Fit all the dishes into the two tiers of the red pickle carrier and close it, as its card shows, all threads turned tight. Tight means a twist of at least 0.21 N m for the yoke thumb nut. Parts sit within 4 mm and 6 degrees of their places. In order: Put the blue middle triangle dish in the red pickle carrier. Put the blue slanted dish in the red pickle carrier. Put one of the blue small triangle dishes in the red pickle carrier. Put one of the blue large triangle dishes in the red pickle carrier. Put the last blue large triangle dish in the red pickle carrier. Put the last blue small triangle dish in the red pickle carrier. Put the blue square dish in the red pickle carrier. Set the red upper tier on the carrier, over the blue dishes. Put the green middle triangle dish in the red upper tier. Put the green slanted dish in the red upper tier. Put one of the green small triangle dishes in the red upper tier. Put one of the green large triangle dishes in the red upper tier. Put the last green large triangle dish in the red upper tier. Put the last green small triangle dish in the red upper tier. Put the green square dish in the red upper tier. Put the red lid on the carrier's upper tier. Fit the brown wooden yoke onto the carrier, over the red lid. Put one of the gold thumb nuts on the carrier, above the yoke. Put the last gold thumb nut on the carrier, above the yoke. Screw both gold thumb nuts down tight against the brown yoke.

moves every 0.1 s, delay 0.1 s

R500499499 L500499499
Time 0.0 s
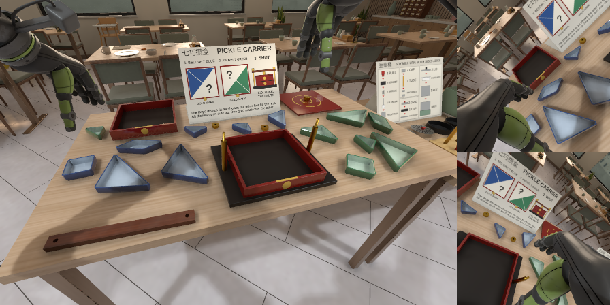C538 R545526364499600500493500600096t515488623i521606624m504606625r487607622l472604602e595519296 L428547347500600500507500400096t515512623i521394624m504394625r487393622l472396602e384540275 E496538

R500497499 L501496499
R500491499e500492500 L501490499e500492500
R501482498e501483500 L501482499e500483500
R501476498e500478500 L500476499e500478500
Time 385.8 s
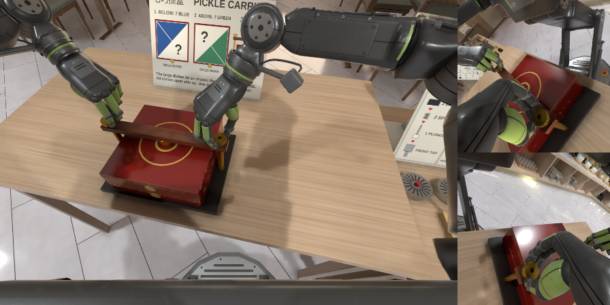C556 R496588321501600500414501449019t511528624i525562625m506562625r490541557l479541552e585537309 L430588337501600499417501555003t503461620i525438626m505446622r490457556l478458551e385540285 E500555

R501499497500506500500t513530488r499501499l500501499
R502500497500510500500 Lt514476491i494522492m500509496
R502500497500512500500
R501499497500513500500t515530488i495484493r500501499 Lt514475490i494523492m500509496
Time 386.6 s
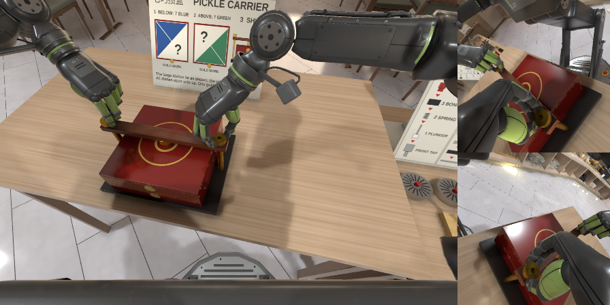C556 R496588321501600499405501470019t508529623i523562625m506564625r490543556l478542550e589535307 L431587337501600499417501555000t504460621i526440627m507449623r490457556l478458551e385540285 E500555

Lt513476490i493523491m498511494
Lt511483493
R500499499500500500500t521531487 L500499499500500500500m499514492
Lm502515492
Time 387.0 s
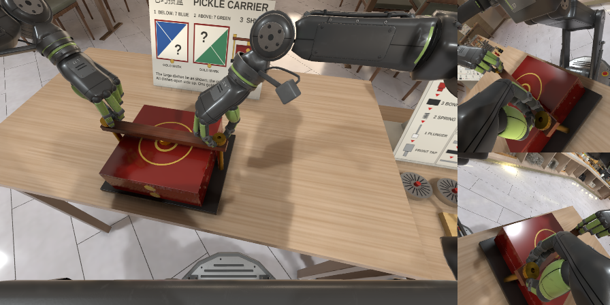C555 R496588321501600499405501469019t508529623i523562625m506564625r490543556l478542550e589535308 L431587337501600499417502555000t507450619i525443627m503446625r490457556l478458551e385540285 E500555

hold
Lt510484492
Rt515528490i498484494m500486494 Lt510484492
Rt509513497i499493498m500494498 Lt509490495i496513494m505513493r500500501l500501501
Rt500499500i500501500m499500500 Lt508509502i500496499m505499497r500501502l500500503
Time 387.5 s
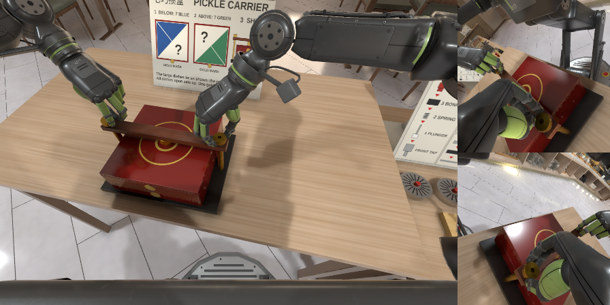C555 R496588322501600500405501468019t509528623i524562625m506564625r490543556l478542550e589535308 L432587337502600499417502556000t508450619i525446626m500445626r490457556l478458551e385540286 E500555

Rt500497500i499503500m499502500 Lt505528505i501484499m503484499r500502505l501502507
Rt501496500i499505500m500504500 Lt504533505i500481500m501481500r500502508l501501504
Rt504490500i500512500m500511499r500499502l500499501 Lt505538506i499483500l500501502
Rt505491500i500511500m501512499r500498506l501498505 Lt508535504i498492500m501493500r500500504l500500502
